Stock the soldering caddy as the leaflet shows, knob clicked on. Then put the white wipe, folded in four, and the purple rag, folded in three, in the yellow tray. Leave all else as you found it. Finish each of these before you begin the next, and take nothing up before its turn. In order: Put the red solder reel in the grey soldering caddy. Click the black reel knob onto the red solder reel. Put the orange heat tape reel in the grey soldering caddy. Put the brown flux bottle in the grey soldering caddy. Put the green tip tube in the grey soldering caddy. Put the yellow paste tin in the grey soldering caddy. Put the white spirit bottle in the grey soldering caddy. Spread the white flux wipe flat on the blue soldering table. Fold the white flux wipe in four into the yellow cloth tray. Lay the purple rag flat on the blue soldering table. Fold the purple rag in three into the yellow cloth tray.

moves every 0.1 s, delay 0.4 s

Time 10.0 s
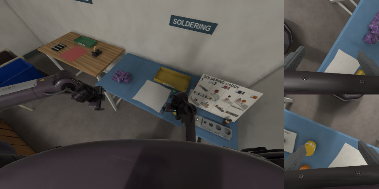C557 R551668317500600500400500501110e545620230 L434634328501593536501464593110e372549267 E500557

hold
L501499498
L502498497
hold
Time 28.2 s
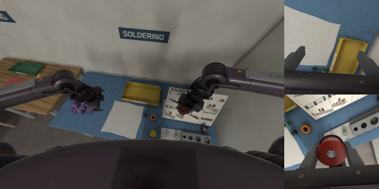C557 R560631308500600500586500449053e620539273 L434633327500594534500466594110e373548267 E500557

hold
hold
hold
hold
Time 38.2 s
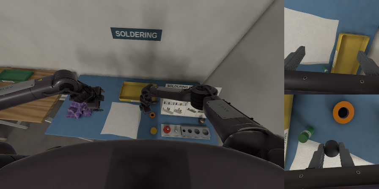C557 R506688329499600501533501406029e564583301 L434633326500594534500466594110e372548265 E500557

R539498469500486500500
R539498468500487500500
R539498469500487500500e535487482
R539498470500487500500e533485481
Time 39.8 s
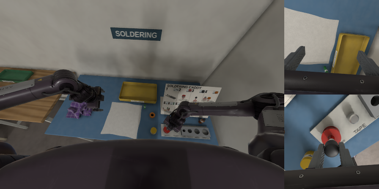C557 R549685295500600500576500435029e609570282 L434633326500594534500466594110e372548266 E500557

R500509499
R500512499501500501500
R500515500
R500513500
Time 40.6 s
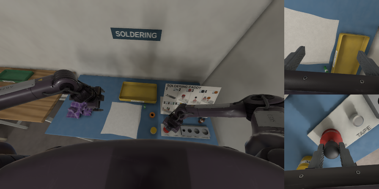C557 R549694296500600500576500436029e606575284 L434633327500594534500466594110e372548267 E500557

hold
hold
hold
R500498500500500500509
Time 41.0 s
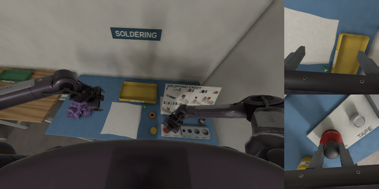C557 R549694295500600500576500435029e606575283 L434633326500594534500466594110e372548266 E500557

hold
R500495500
R500492500
R500494500
hold
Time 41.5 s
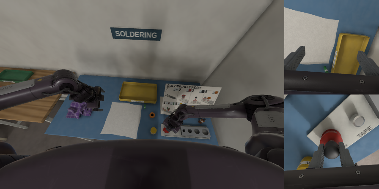C557 R549693295500600499576500435029e606575283 L434633326500594534500466594110e372548266 E500557

R500500499500500500509
hold
hold
hold
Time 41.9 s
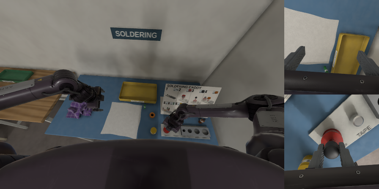C557 R549691295500600500576500435029e607574282 L434633326500594534500466594110e372548266 E500557

R501499498500500500490
R501498498
R500491499
R500484499
R500488499
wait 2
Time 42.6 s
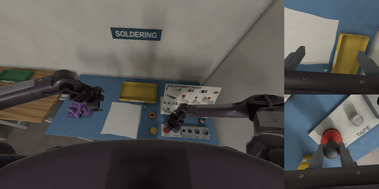C557 R549691295500600500576500435029e607574282 L434633326500594534500466594110e372548266 E500557

hold
hold
hold
R501506499
R501513499e494504504
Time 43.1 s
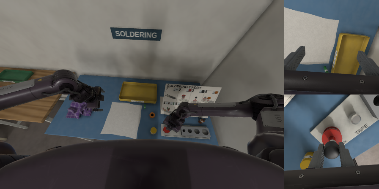C557 R549687295500600500576500435029e608572282 L434633326500594534500466594110e372548266 E500557

R501513498
R500510499
R500509499
R501509499
R500510499
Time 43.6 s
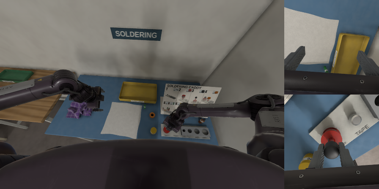C557 R549690295500600500576500435029e607573283 L434633326500594534500466594110e372548266 E500557

R500509500
R500506500
R500506500
hold
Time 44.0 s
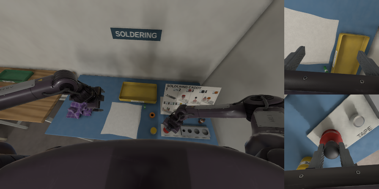C557 R549695295500600500576500435029e606575283 L434633326500594534500466594110e372548266 E500557

hold
R500503500
R500500500
R500499500
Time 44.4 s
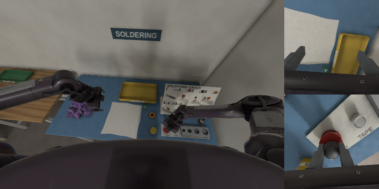C557 R549696296500600500577500436029e605576284 L434634327500594534500466594110e372549267 E500557

hold
hold
R500499500501500500509
R500498500
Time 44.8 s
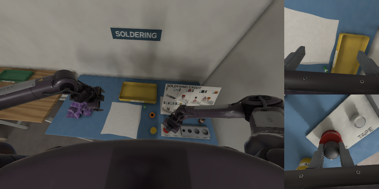C557 R549696295500600500577500436029e605576283 L434634326500594534500466594110e372548266 E500557

R500495500
R500492500
R500491500
R499494499500500500509
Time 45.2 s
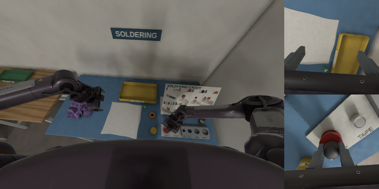C557 R549696295500600500577500436029e605576283 L434633326500594534500466594110e372548266 E500557

hold
hold
hold
hold
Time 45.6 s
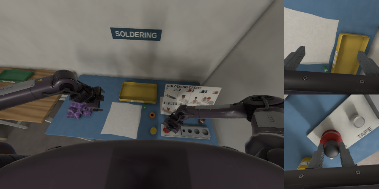C557 R549694295500600500576500436030e606575282 L434633326500594534500466594110e372548265 E500557

R500499499500500500515
hold
hold
hold
R500492500500501500500
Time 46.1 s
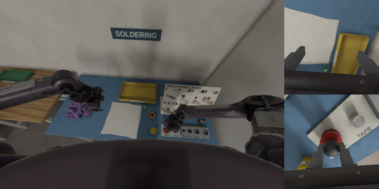C557 R549694295500600500576500436030e606575283 L434633326500594534500466594110e372548266 E500557

R497479503500502500500
R489476512500506500531
R479483523500511500500
R472491531500515500500e474505523
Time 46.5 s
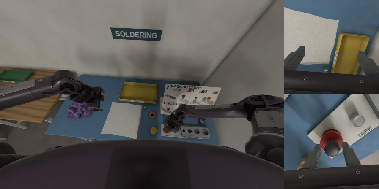C557 R549694295500600500576500436045e606575283 L434633326500594534500466594110e372548266 E500557

R470497533500516500500
R470499533500516500500
R470499533500517500500
R471500532500517500500
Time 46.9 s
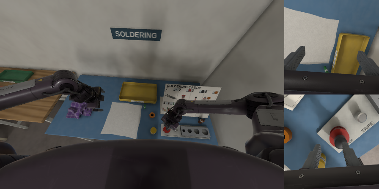C557 R544685301499600500570501429047e604573286 L434633326500594534500466594110e372548266 E500557

R472501531500516500500
R478506525500515500500
R486514515500513500500
R495515506501509500500
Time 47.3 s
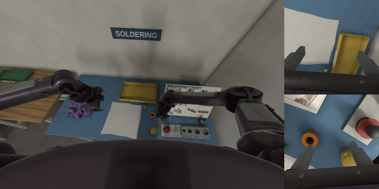C557 R531684316500600500550500413076e592576294 L434633326500594534500466594110e372548265 E500557

R500508501501504500500
hold
R501499499
hold
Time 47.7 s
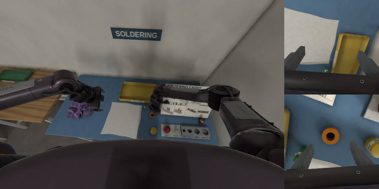C557 R522688327500600499529499404076e580581298 L434633326500594534500466594110e372548265 E500557

R501506499
R502518499
R502527498
R502528498
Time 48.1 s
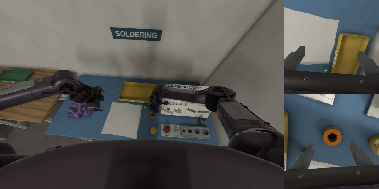C557 R521690327500600500525500403076e578583298 L434633326500594534500466594110e372548266 E500557

R502524498
R502519498
R501512498
R501504499
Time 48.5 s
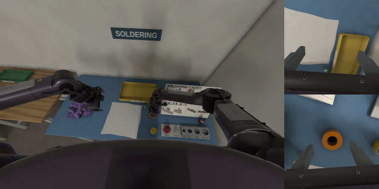C557 R521697327500600500525500403076e575586297 L434633326500594534500466594110e372548265 E500557

hold
hold
R501499499500500500460
R501499499500500500460
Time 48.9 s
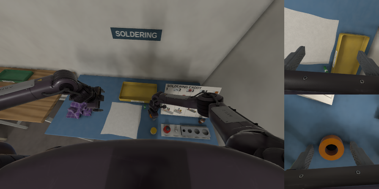C557 R522706327500600500526500403076e572590295 L434633326500594534500466594110e372548265 E500557

R500499499500500500460
R500499499500500500460
R501500499500500500460
R501500499500500501490
R501500499500500501490
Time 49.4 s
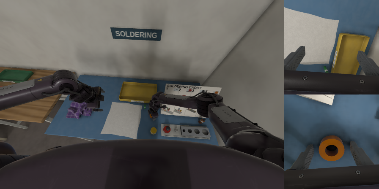C557 R522706327500600500525500403070e571590295 L434633326500594534500466594110e372548265 E500557

R501500499500500500490
Re496498503
hold
hold
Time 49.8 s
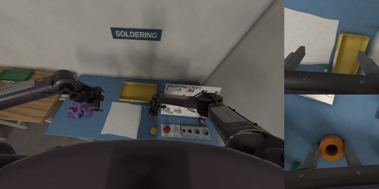C557 R522706327500600500525500403048e571590295 L434633326500594534500466594110e372548266 E500557

hold
hold
R501484499
R502467499
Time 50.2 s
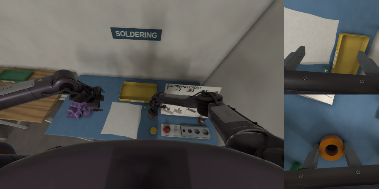C557 R522706327500600500525500403048e571589296 L434633326500594534500466594110e372548266 E500557

R505456497500499500500
R511455492500498500500
R523465484500495500500
R534478476500493500500
R540490471500491500500e538485484
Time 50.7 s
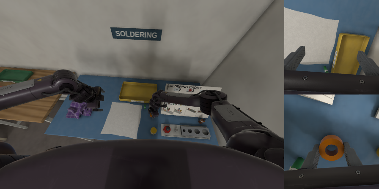C557 R522699327500600500525500403048e575586297 L434633326500594534500466594110e372548265 E500557

R542497469500490500500e536486481
R542500469499491500500e535487478
R542500469499491500500
R542500470500490500500
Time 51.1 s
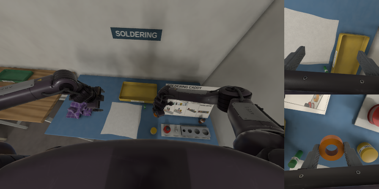C557 R531684321500600500532500405048e591578294 L434633326500594534500466594110e372548265 E500557

R541501470500491500500
R539504471500492500500
R535508474500492500500
R524516483500494500500
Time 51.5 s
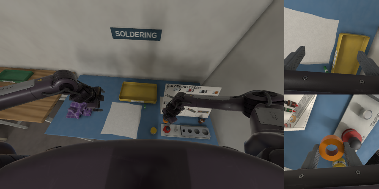C557 R548683308500600500545500411048e606572284 L434633326500594534500466594110e372548266 E500557

R512521491
R504515497
R500505499
hold
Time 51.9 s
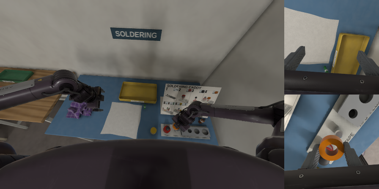C557 R565686296500600500557500418048e617567271 L434633326500594534500466594110e372548266 E500557

hold
R500505498
R499512499
R499513499e493506508
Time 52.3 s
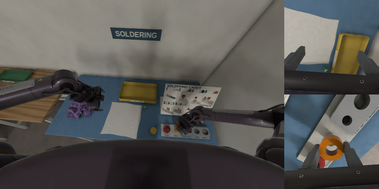C557 R568692293500600500559500419048e617569270 L434633326500594534500466594110e372548266 E500557

R499510499
R500510500
R500512499
R501514499
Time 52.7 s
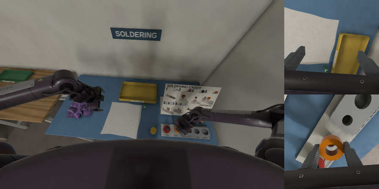C557 R568694294500600500559500419048e616571271 L434633326500594534500466594110e372548266 E500557

R501515499
R500509499
hold
hold
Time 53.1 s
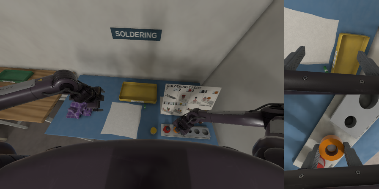C557 R568700293500600500559500419048e614573273 L434633326500594534500466594110e372548266 E500557

hold
R500499499500499500515
hold
hold
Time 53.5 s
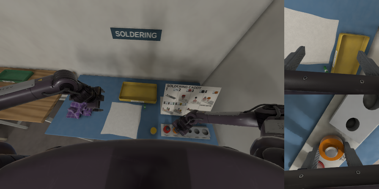C557 R568704293500600500559500419048e612576274 L434633326500594534500466594110e372548266 E500557

hold
hold
R500500499
hold
hold
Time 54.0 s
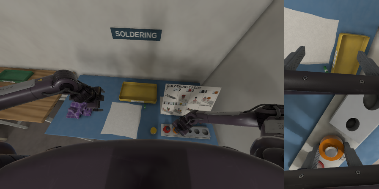C557 R568704293500600500559500420048e612576274 L434633326500594534500466594110e372548266 E500557

R500490499
R500474499
R508462502501499500500
R519459505501496500500
R531467509500493500493
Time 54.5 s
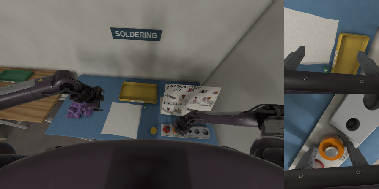C557 R568704293500600500559500420063e612576274 L434633326500594534500466594110e372548266 E500557

R542480513499491500500
R549489515499490500500
R551493516500490500500
R550494516500490500500e505489492
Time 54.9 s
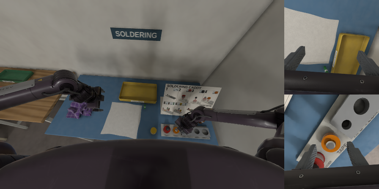C557 R572690295500600501561501421063e619567268 L434633326500594534500466594110e372548266 E500557

R550494515500490500500e503491496
R550494515501489500500e502494497
R550494515501489499500
R546494515500490499500
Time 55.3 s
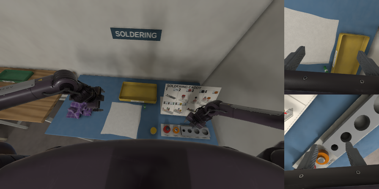C557 R592684301500600500572500431056e624559260 L434633326500594534500466594110e372548266 E500557

R541495512500492500500
R528496509500494500500
R512498504
hold
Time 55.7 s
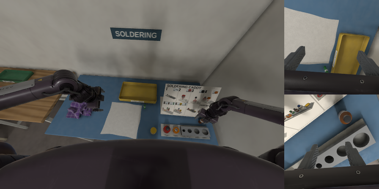C557 R614681308500600500583500444056e625556258 L434633326500594534500466594110e372548266 E500557

hold
hold
hold
hold
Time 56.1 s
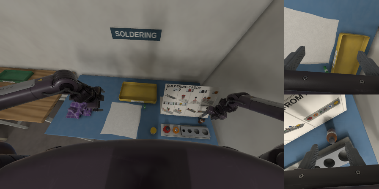C557 R626680312499600500587500451056e624556260 L433633326500594534500466594110e371548266 E500557

R499499499
hold
hold
R499514499
R499528498
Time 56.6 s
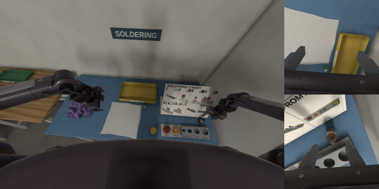C557 R626680312500600500587500451056e624556260 L433633326500594534500466594110e371548266 E500557

R498534497
R499533498
R499526499
R499518499
R499509498
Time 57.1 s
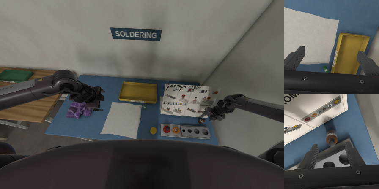C557 R626686312500600500587500451056e623560263 L434633326500594534500466594110e372548266 E500557

hold
hold
R499498500501500500460
R499499500501500500460
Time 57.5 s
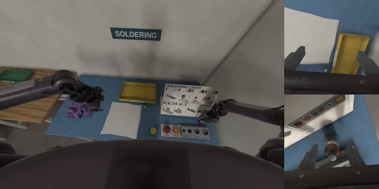C557 R626699312500600499587500451056e618567268 L434633326500594534500466594110e371548266 E500557

R500499499500500500460
R499499499500500500460
R499499499500500500462
hold
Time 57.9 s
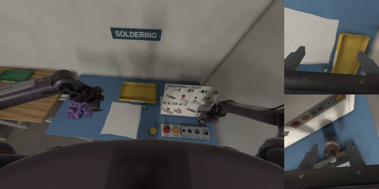C557 R626699312500600500587500451056e618568268 L434633326500594534500466594110e371548266 E500557

hold
hold
hold
hold
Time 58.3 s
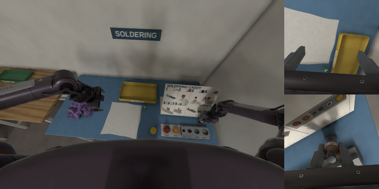C557 R626699312500600500587500451028e618568268 L434633326500594534500466594110e371548266 E500557

hold
R499482499
R497467497500499500500e512477489
R486466490500494500500e513476484
R471474480500489500500e511482482
R462483475500486500500
R457491473500484500500
R456494471500484500500
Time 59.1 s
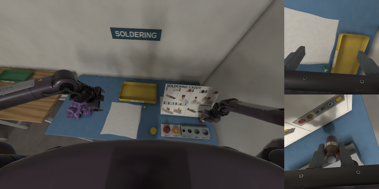C557 R625692311500600500588500452028e621562265 L433633326500594534500466594110e371548265 E500557

R458496472500484500500
R466503477500487500500
R476509484500491500500
R487507492499495501500
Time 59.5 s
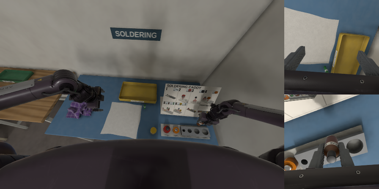C557 R610684302500600500596500470028e625556257 L434633326500594534500466594110e371548266 E500557

R496502497
hold
hold
R500506499
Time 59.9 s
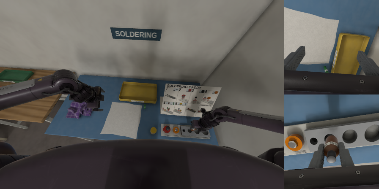C557 R596685293500600500599500490028e626557256 L434633326500594534500466594110e372548266 E500557

R501512498
R501512498
R500509499
R500508499
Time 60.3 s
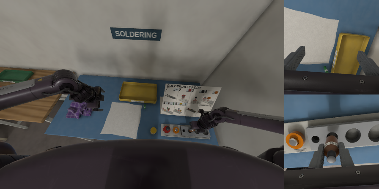C557 R595686292499600499600501491028e625557257 L434633326500594534500466594110e372548266 E500557

R500509499
R499511499501500500500
R500512499
R500508499
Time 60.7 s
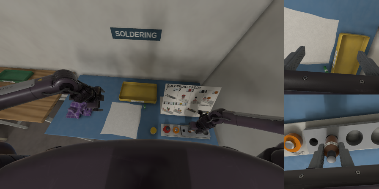C557 R595691292499600499600500491028e624560259 L434633326500594534500466594110e372548266 E500557

hold
hold
R499500499500500500515
hold
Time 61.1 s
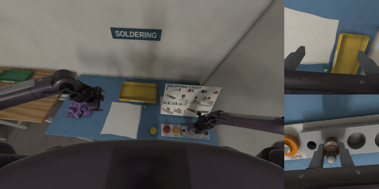C557 R595696292500600500600500491028e623563262 L434633326500594534500466594110e372548266 E500557

hold
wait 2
R500499499
R500496499
R500482499
